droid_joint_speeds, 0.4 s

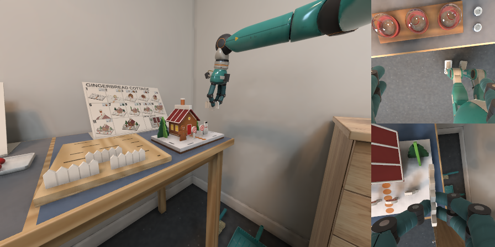R joints 115 97 -81 84 -84 80 -81, 576 -494 162, 24 -7 -97, 9 -99 9, 0, tips 0 -9 145, 12 8 146, -12 7 146. L joints 128 104 -59 120 -55 113 -35, 355 323 296, 0 0 -100, 0 -100 0, 126, tips 0 75 145, 12 -74 147, -12 -74 147. Torso joints 353. Base. Head -34 10. Camera 168 -52 171, 81 -55 -18, -56 -83 0

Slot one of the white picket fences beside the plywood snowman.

[-0.19, -0.03, -0.30, 0.05, 0.01, -0.49, -0.04, 1.00, 0.000, 0.000, 0.000, 0.000, 0.000, 0.000, 0.000, 0.000, 0.000, 0.00, 0.00, 0.00, 0.00, 0.00, 0.00, 0.00, 0.00, 0.000, 0.000, 0.000, 0.000, 0.000, 0.000, 0.000, 0.000, 0.000, 0.000, 0.000, 0.000, 0.000, 0.00, 0.00]
